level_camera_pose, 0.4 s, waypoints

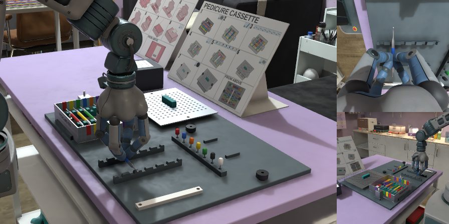R -91 487 916, 0 100 0, 97 0 -24, 2, tips 0 -10 154, 10 0 155, 0 11 154, -10 0 155. Base. Camera 544, 1 39 92, 100 -2 0
R477622479500600500597500476002t500500500i500500500m500500500r500500500 B500500500

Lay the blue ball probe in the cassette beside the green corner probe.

R471611496500600500597500476000t500519488i470500477m500472478r530500477
